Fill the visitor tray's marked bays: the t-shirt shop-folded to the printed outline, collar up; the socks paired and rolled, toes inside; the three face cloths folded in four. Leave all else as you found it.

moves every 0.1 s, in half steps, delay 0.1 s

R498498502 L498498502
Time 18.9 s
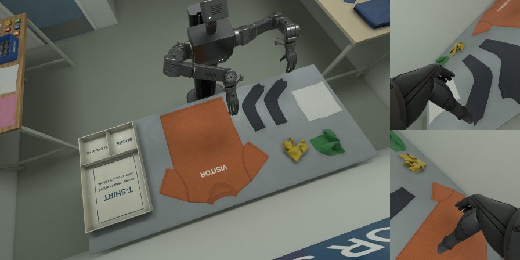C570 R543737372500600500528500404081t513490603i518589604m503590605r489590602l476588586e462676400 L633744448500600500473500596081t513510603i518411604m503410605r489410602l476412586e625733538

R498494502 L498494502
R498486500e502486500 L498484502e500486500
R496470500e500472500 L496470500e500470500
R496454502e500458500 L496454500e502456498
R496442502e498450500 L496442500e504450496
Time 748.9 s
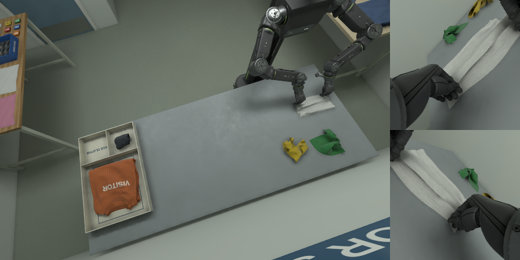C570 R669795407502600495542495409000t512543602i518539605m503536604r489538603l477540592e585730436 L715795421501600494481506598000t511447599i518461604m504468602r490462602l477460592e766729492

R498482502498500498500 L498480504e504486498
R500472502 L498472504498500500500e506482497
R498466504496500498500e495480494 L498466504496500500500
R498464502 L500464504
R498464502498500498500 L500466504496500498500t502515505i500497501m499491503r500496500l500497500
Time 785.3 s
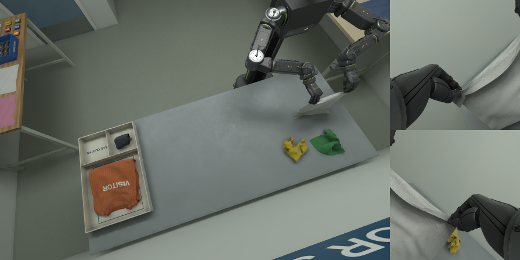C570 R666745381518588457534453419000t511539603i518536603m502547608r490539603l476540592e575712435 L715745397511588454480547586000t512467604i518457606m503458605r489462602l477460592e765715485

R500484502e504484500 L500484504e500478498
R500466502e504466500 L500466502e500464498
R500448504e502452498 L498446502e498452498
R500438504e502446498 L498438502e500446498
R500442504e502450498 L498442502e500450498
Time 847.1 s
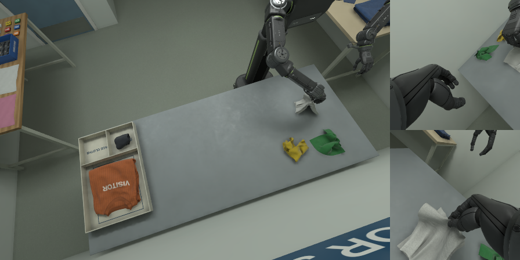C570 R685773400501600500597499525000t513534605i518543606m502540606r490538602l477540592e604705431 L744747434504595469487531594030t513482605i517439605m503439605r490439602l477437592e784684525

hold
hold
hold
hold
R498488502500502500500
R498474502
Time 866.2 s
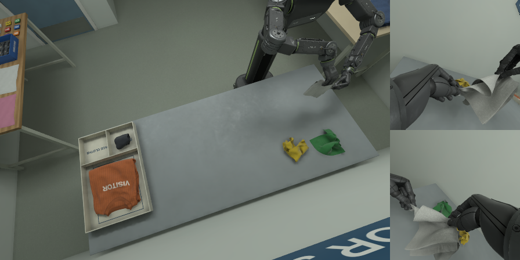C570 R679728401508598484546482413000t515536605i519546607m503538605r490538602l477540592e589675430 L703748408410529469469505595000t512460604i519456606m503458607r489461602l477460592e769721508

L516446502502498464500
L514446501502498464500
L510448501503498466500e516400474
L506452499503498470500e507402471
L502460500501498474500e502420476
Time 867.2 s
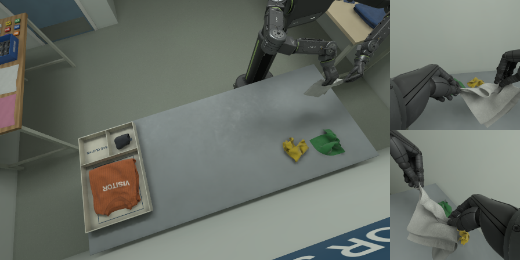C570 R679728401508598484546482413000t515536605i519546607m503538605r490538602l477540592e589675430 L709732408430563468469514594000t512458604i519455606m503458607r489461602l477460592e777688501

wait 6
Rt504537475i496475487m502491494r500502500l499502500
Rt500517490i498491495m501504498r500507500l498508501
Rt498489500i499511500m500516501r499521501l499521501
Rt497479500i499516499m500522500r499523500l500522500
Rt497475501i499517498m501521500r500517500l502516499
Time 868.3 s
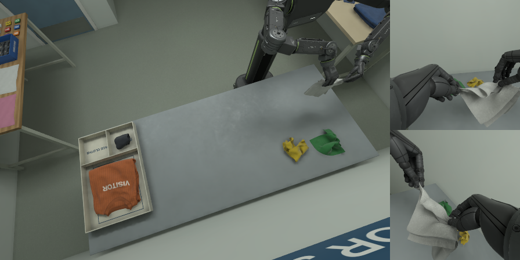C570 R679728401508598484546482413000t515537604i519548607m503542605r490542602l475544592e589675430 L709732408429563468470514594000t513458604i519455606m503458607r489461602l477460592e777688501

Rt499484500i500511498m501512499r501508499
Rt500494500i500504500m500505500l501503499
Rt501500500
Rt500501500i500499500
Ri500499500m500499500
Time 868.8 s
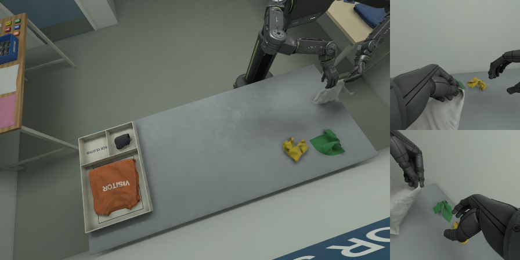C570 R679728401508598484546482413037t513514604i518564605m503564605r490563602l477565592e589675430 L709732408429563468470514594000t513458604i519455606m503458607r489461602l477460592e777688501

Ri500499500
hold
hold
hold
hold
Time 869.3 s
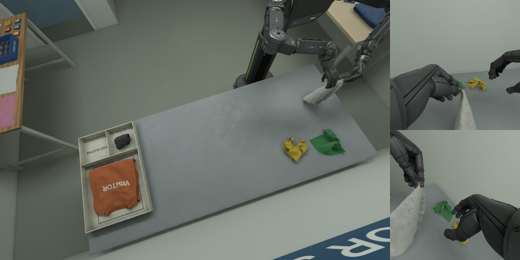C570 R679728401508598484546482413035t513515604i518563605m503563605r490563602l477565591e589675430 L709732408429563468470514594000t513458604i519455606m503458607r489461602l477460592e777688501

hold
hold
hold
hold
hold
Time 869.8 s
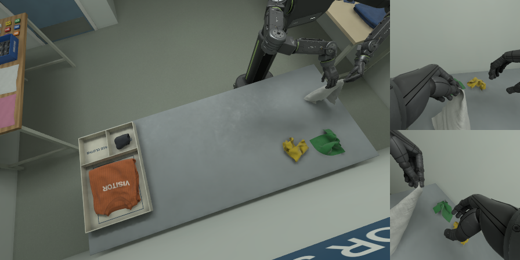C570 R679728401508598484546482413035t513515604i518563605m503563605r490563602l477565591e589675430 L709732408429563468470514594000t513458604i519455606m503458607r489461602l477460592e777688501

hold
hold
hold
R488488501502500496500 L502490504497498494500
R476478498503500492500 L507482505497498486500
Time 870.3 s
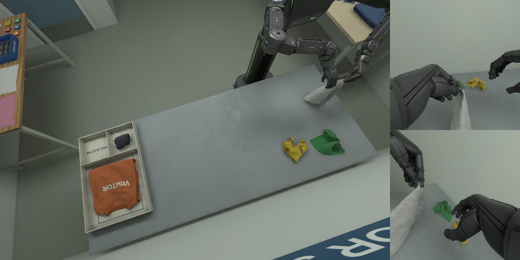C570 R679728401508598484546482413035t513515604i518563605m503563605r490563602l477565591e589675430 L709732408429563468470514594000t513458604i519455606m503458607r489461602l477460592e777688501

R459468494507502487500 L509470505494496478500
R449468489508502483500 L507462505493496475500
R440476486512502477500 L502454504493494471500
R434490484515502472500 L498450500493494469500
R430510481519500468500 L492448499493492467500
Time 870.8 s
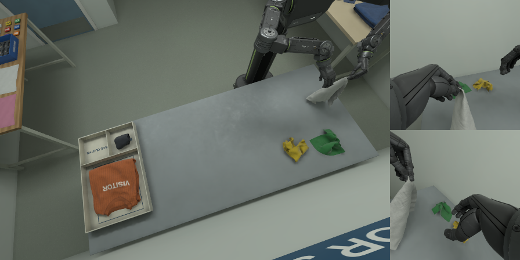C570 R671723399518598489544482412035t513515604i518563605m503563605r490563602l477565591e578675434 L711726408440571463469522593000t513457604i519455606m503458607r489461602l477460592e777682502

R427528477521500466500 L488446497493492469500e484448479
R429544475521500466500e430536543 L484446498493490469500
R435552476523500466500e441532538 L480448496493490471500
R448558481523500466500e457526530 L478450496493490471500
R460562486523502464500 L478456496493492471500
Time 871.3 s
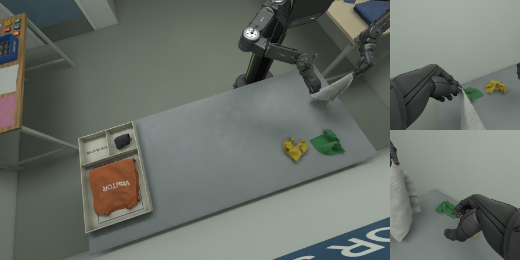C570 R657729394541591504540486409035t513515604i518563605m503563605r490563602l477565591e560682443 L709715407462581456470534589000t513457603i519454607m503458607r489461602l477460592e773671497

R475558490521502464500 L478462496495492472500
R487554493521502464500 L477466494496492476500
R496554496521502464500 L475470494496492480500
R502556498521504464500 L475472494496492482500
R506556497521506464500 L473476495496492484500
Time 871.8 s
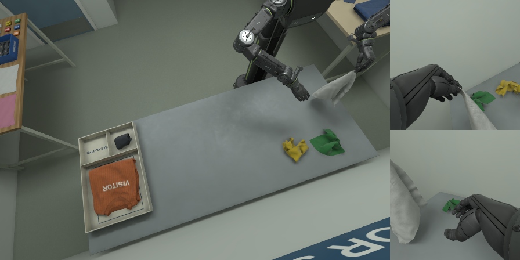C570 R652741392564574519537492407035t513515604i518563605m503563605r490563602l477565591e557689446 L704707405481585451472543586000t512456603i519454607m503458607r489461602l477460592e767663490

R510558499521506464500 L471478495496492484500
R512554503521504466500 L472482497496494484500e461474470
R513550505519504468500 L474484497497494486500
R515542507516502474500 L478488498497494488500
R515534507510502479500 L482492500497496490500
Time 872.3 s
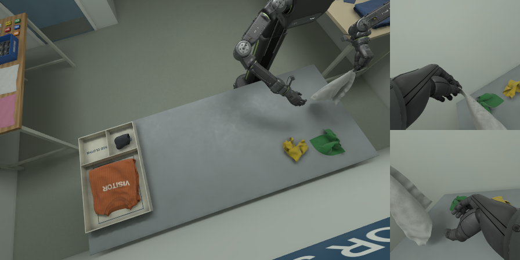C570 R655753392581552527532498405035t513515604i518563605m503563605r490563602l477565591e559711450 L699703404494586449473548583000t512456603i519454607m503458607r489461602l477460592e759657484

R513520505505502487500 L490496501
hold
hold
hold
R500498504
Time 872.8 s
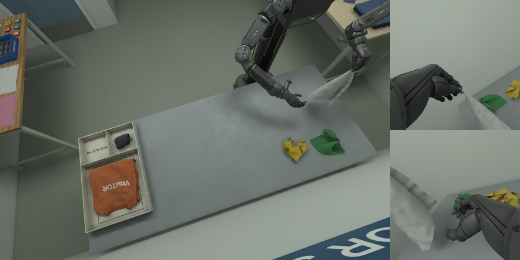C570 R657757392586542528531499405035t513515604i518563605m503563605r490563602l477565591e561720453 L697702403498585447473550582000t512456603i519454607m503458607r489461602l477460592e756656481

hold
hold
L502500502
hold
hold
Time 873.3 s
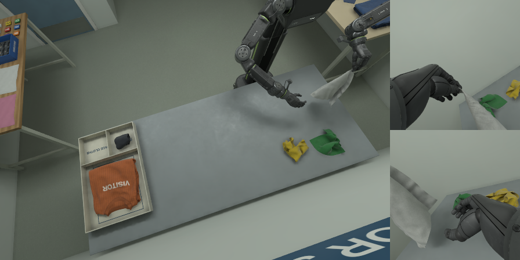C570 R657757392586542528531499405035t513515604i518563605m503563605r490563602l477565591e561720453 L697702403498585447474550582000t512456603i519454607m503458607r489461602l477460592e756656481

L502498504
hold
hold
hold
hold
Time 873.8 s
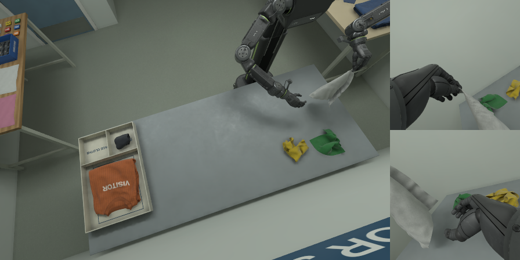C570 R657757392586542528531499405035t513515604i518563605m503563605r490563602l477565591e561720453 L697702403498585448474550582000t512456603i519454607m503458607r489461602l477460592e756656481

hold
hold
hold
hold
hold
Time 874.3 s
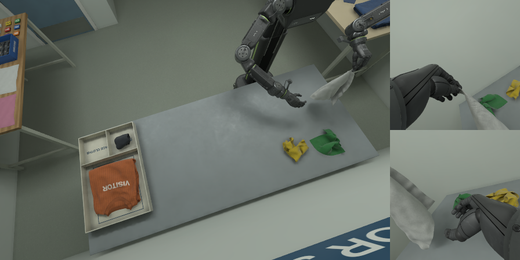C570 R657757392586542528531499405035t513515604i518563605m503563605r490563602l477565591e561720453 L697702403498585447473550582000t512456603i519454607m503458607r489461602l477460592e756656481

hold
hold
hold
hold
hold
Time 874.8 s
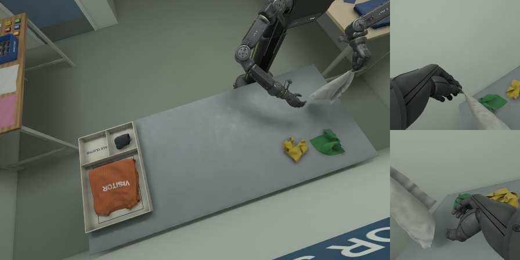C570 R657757392586542528531499405035t513515604i518563605m503563605r490563602l477565591e561720453 L697702403498585448473550582000t512456603i519454607m503458607r489461602l477460592e756656481

hold
hold
hold
hold
hold
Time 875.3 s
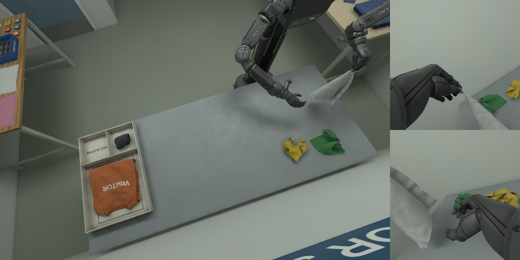C570 R657757392586542528531499405035t513515604i518563605m503563605r490563602l477565591e561720453 L697702403498585448473550582000t512456603i519454607m503458607r489461602l477460592e756656481

hold
hold
hold
hold
hold
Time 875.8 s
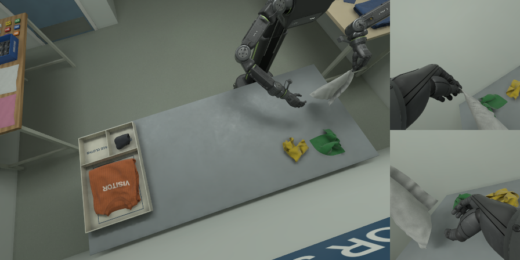C570 R657757392586542528531499405035t513515604i518563605m503563605r490563602l477565591e561720453 L697702403498585448473550582000t512456603i519454607m503458607r489461602l477460592e756656481

hold
hold
hold
hold
hold
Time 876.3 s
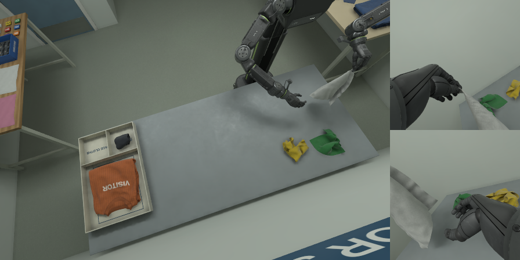C570 R657757392586542528531499405035t513515604i518563605m503563605r490563602l477565591e561720453 L697702403498585448473550582000t512456603i519454607m503458607r489461602l477460592e756656481

hold
hold
hold
hold
hold
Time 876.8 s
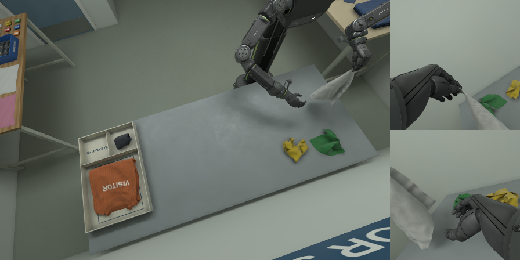C570 R657757392586542528531499405035t513515604i518563605m503563605r490563602l477565591e561720453 L697702403498585448473550582000t512456603i519454607m503458607r489461602l477460592e756656481

hold
hold
hold
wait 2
R502498502 L500498504500504500500
R502498500 L500498504500510500500
